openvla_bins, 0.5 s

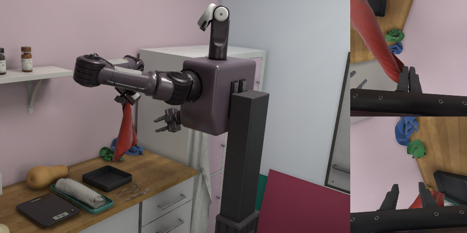R -88 46 1900, -81 30 50, 16 94 -30, 41. L -239 -68 1752, -35 41 84, -71 -71 4, 2. Base. Camera 1708, 6 -96 -27

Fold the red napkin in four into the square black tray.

128 128 128 128 128 128 94 128 128 129 121 141 125 7 128 128 128
